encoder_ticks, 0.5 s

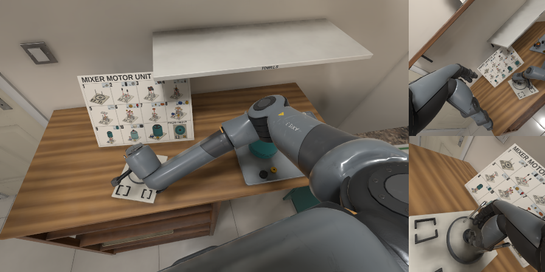R joints 61 25 -97 95 16 -63 98, 511 96 956, 5 2 -100, 97 24 5, 27, tips 17 25 123, 25 68 124, 6 68 125, -13 40 66. L joints 15 89 44 124 110 -103 25, 390 328 1487, 0 1 -100, -94 34 0, 96, tips 17 13 122, 29 -106 123, 6 -107 125, -18 -107 121. Torso joints 842. Base. Head -20 54. Camera 119 -25 1587, 56 -20 -80, -34 -94 0
2744,2334,944,3129,2226,1333,3158,27,17,25,123,25,68,124,6,68,125,-13,40,66,2221,3064,2546,3456,3302,875,2332,96,17,13,122,29,-106,123,6,-107,125,-18,-107,121,842,0,0,2048,1824,2657

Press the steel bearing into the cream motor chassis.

2754,2320,958,3089,2250,1356,3133,30,17,23,123,25,70,124,6,70,125,-13,40,66,2221,3064,2546,3457,3302,875,2332,96,17,13,122,29,-106,123,6,-107,125,-18,-107,121,842,0,0,2048,1824,2657
